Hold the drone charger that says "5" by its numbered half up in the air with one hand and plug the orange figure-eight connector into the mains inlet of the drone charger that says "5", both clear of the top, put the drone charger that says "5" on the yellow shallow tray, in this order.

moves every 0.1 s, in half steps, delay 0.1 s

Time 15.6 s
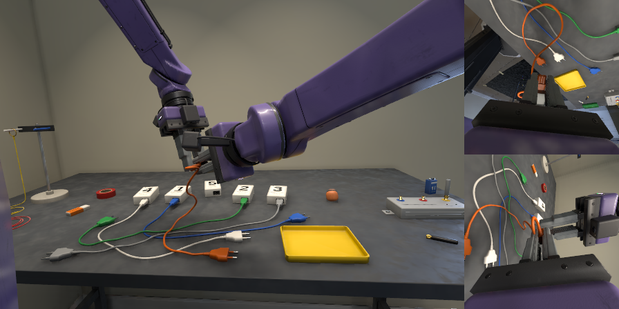C511 R481527373441537572480407531011e556474270 L478529377524592469579500562019e432418346

hold
hold
L500500500500500500523
hold
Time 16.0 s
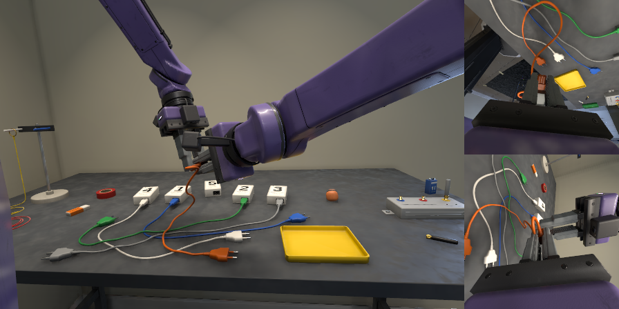C511 R481527374441537572480407531011e557474270 L478529377524592469579500562019e432418346

hold
hold
hold
L495494506
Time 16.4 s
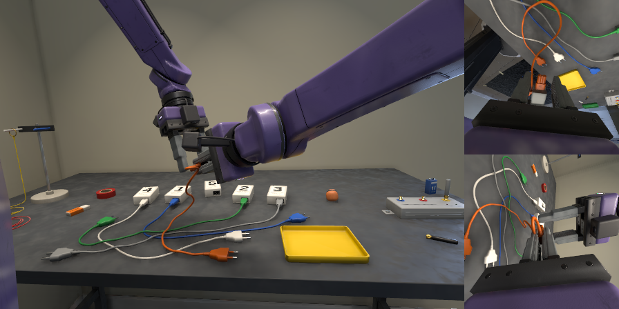C511 R481527374441537572480407531011e556474270 L478529377524592469579500562042e432418346

L484488516
L468476538
L452468559500500500503
L442474584504502502500
